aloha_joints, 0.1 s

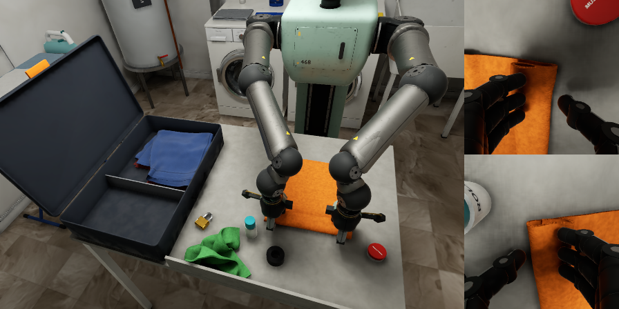R joints 93 -7 -126 36 -79 38 -48, 624 -60 34, -20 -1 -98, -98 -1 20, 35, tips 0 -27 145, 23 26 147, 0 25 147, -23 26 146. L joints 98 8 -125 55 -75 33 -44, 616 144 39, -20 1 -98, 98 0 -20, 35, tips 0 27 145, 23 -25 147, 0 -25 147, -23 -26 147. Torso joints 689. Base. Camera 1141 62 853, -65 -30 -70, -32 94 -10
[1.705, 0.140, -2.176, 0.961, -1.301, 0.579, -0.772, 0.28, 0.000, 0.027, 0.145, 0.023, -0.025, 0.147, 0.000, -0.025, 0.147, -0.023, -0.026, 0.147, 1.620, -0.128, -2.193, 0.628, -1.381, 0.659, -0.840, 0.27, 0.000, -0.027, 0.145, 0.023, 0.026, 0.147, 0.000, 0.025, 0.147, -0.023, 0.026, 0.146, 0.689, 0.000, 0.000, 0.000]

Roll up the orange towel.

[1.687, 0.117, -2.196, 0.917, -1.307, 0.610, -0.795, 0.29, 0.000, 0.028, 0.145, 0.023, -0.026, 0.147, 0.000, -0.026, 0.147, -0.023, -0.026, 0.147, 1.604, -0.180, -2.296, 0.551, -1.363, 0.769, -0.858, 0.28, 0.000, -0.027, 0.145, 0.023, 0.026, 0.147, 0.000, 0.026, 0.147, -0.023, 0.026, 0.146, 0.686, 0.000, 0.000, 0.000]
